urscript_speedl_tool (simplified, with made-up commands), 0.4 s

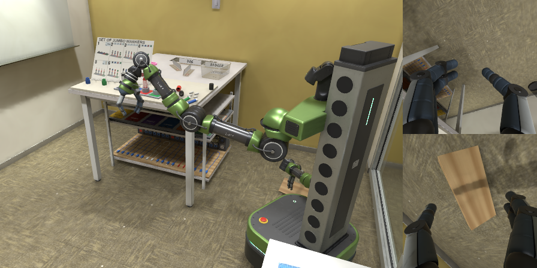R 696 1294 1851, 30 93 20, -77 36 -53, 126, tips 0 -73 146, 12 72 147, -12 72 147. L -315 571 1358, 0 100 0, -80 0 -60, 44, tips 0 31 145, 12 -30 146, -12 -30 146. Base. Camera 1437, 1 45 89, 100 -2 0

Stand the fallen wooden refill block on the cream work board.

right: speedl(in_tool([-0.017, -0.083, 0.024, -0.58, 0.03, -0.16]), a=5)
right: rq_move(73)
right: set_thumb([0.000, 0.035, 0.001])
right: set_index([0.000, -0.038, 0.001])
right: set_middle([0.000, -0.037, 0.001])
left: speedl(in_tool([0.000, 0.000, 0.000, 0.00, 0.00, 0.00]), a=5)
left: rq_move(167)
left: set_thumb([0.000, 0.000, 0.000])
left: set_index([0.000, 0.000, 0.000])
left: set_middle([0.000, 0.000, 0.000])
set_base([0.000, 0.000, 0.000])
